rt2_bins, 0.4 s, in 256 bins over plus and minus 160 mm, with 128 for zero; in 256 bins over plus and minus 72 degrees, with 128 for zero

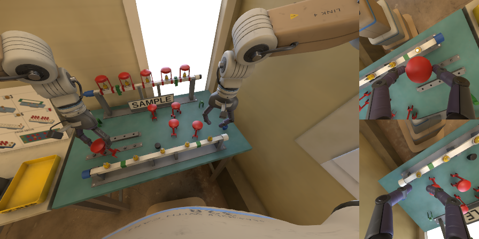R 379 -200 212, -1 1 -100, 44 90 0, 30, tips 0 -23 146, 0 23 146. L 360 253 190, -21 -3 -98, 33 94 -10, 55, tips 0 36 146, 0 -35 146. Base. Camera 97 -11 587, 65 -10 -75, -15 -99 0

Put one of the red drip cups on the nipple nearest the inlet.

0 128 128 128 128 128 128 195 128 128 128 128 128 128 100 130 126 140 135 167 174 128 128 128 128 128 128 128 128 128
